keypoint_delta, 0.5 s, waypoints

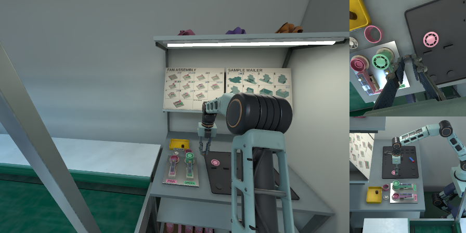R 180 491 565, 0 100 0, 99 0 -11, 20. Camera 605, 0 42 91, 100 0 0

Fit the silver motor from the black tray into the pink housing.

R339509520507500499488501501
